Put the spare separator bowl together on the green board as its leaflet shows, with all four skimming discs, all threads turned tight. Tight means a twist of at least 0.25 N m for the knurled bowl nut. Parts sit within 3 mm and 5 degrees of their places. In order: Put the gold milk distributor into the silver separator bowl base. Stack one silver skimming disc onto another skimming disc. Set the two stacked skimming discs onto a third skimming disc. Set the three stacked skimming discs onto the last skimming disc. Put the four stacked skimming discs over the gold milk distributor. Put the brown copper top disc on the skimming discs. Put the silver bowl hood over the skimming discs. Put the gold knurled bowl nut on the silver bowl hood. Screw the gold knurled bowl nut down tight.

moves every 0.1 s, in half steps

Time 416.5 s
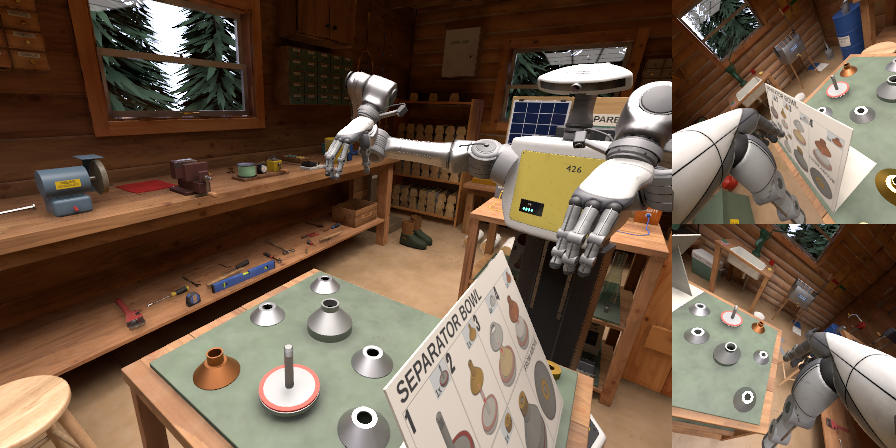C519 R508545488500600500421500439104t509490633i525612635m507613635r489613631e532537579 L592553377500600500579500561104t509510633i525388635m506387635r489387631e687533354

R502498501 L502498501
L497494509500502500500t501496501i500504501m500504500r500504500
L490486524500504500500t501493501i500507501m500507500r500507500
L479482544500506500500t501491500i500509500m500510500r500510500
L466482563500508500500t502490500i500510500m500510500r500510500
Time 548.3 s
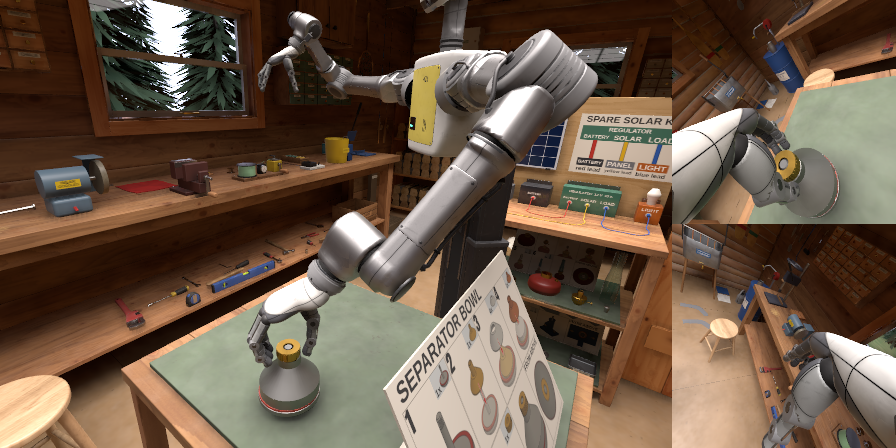C519 R443489594500600500401500488104t509490633i525612635m507613635r489613631e502480666 L477602377500600501599500512049t513482634i525416636m507417635r488417631e565493380

L499494502500438500500
Re499502497 L503496499500422500500e427452516
L506496496498410499500e444484515
L509500499497402497500
L508500503497396495500
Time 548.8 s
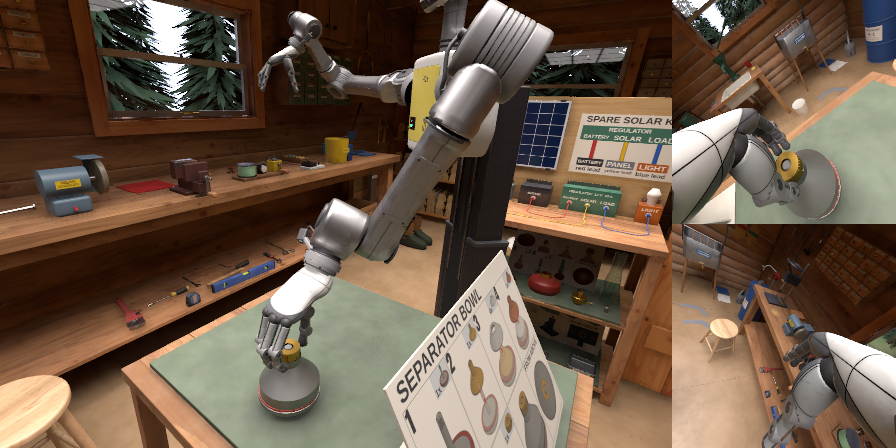C519 R443489594500600500401500488104t509490633i525612635m507613635r489613631e502480666 L477601377498600501558500581049t513482634i525417636m507417635r488417631e551483383

L503502505497396495500
L501502504499396496500t501497500i500504500m500503500r500503500e420522530
L500500506499394497500t501493500i500506500m500505500r500505500
L500498506499404497500t501495500i500506500m500505500e425522536
L502498507499420496500t500501500i500506500m500505500r500505500
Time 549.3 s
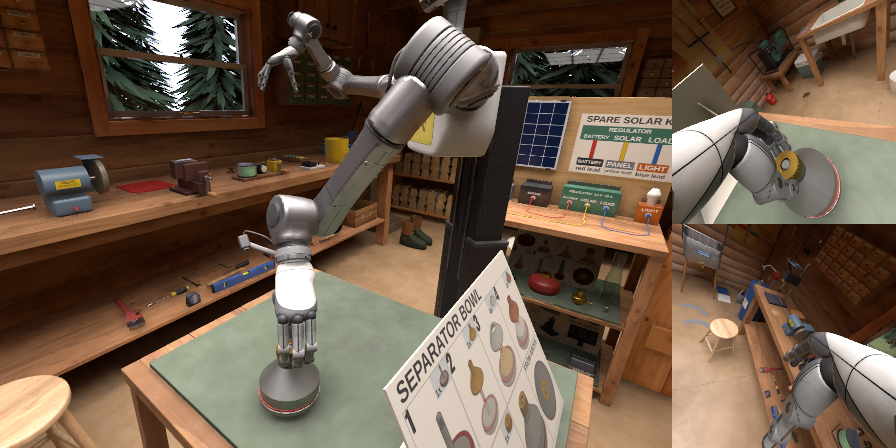C519 R443490594500600500401500488104t509490633i525612635m507613635r489613631e502480666 L477602377499600500477499597040t514479634i525422636m507422635r488421631e534487390

L501498504499446496500t500499500i500501500m499500500r500505500
L501500504501476498500t501491499i499504499m500501500r500506500
Lt502478495i499511497m500505498
Lt502472492i498516495m500508497
Lt502474493m500506498
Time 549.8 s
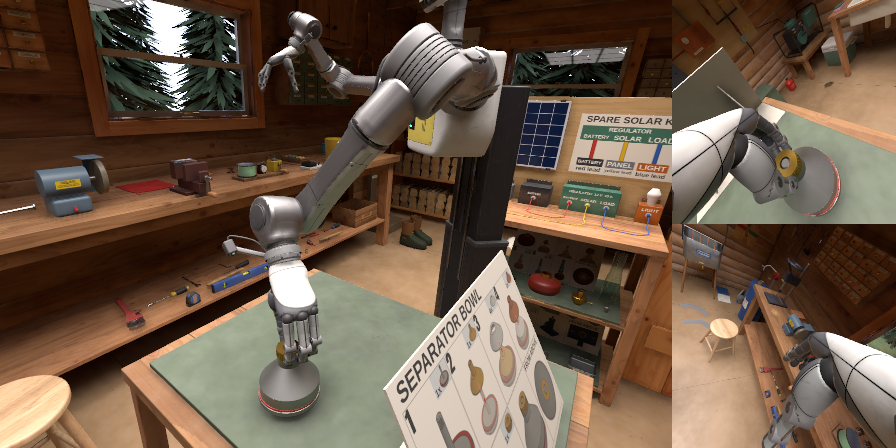C519 R443489594500600500401500488104t509490633i525612635m507613635r489613631e502480666 L477602377500600500454500589033t515474633i525425635m507425634r488428631e530489392

L500498500500510500500t503468489i498520494m500508498
L500498500500524500500t503466488i498521494
L502498501500534500500t504463486i498524492m500511497r500502500
L503500499500540500500t504461484i497526491m499512496r500503500
L503500499500540500500t504461485
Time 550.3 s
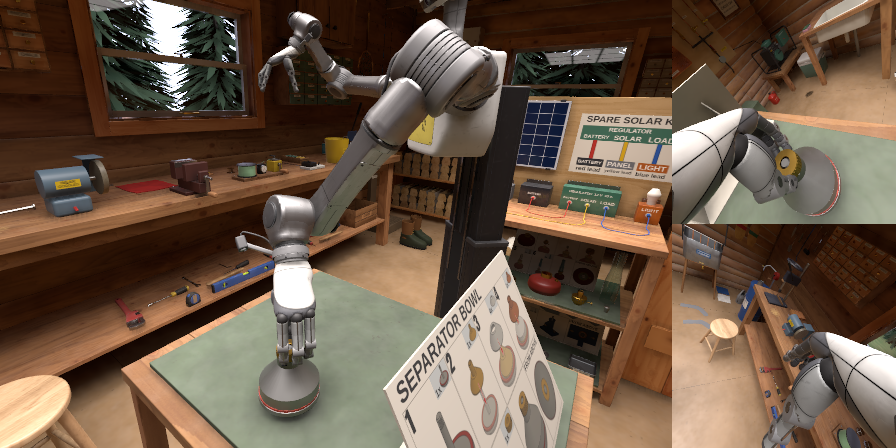C519 R443490594500600500401500488104t509490633i525612635m507613635r489613631e502480666 L477602377501600500479500598031t515473633i526425635m506426635r488430631e533488390

L502502501499536502500t504461484e511496493
L502504501501534503500t504461484
L503504499502532501500t504461484
L503506499500532500500t503462485m501512496
L503508499500534500500t503462485
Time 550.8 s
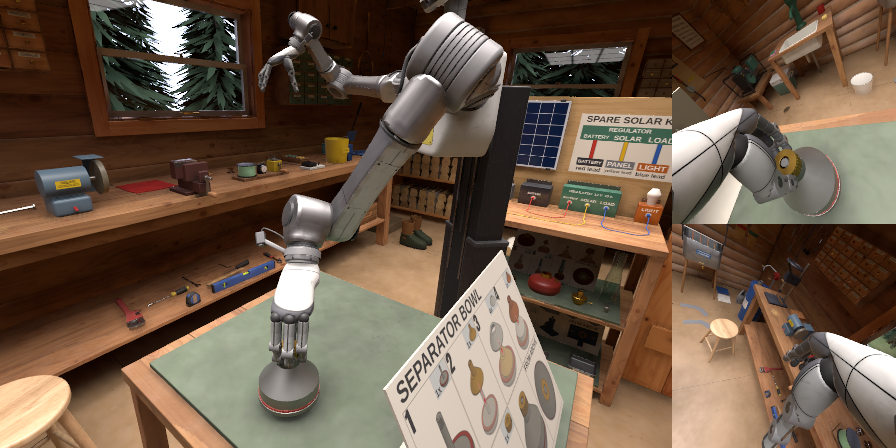C519 R443490595500600500401500488104t509490633i525612635m507613635r489613631e502480666 L477602377500600499510501600031t515473633i526425635m506426635r488431631e538487388

L503508499502534501500t503461484
L503510499502532501500t503461484
L502512501502532501500t503461484
L502512501502534501500t503461484e513500494
L502514501502534501500t503462485e510500495
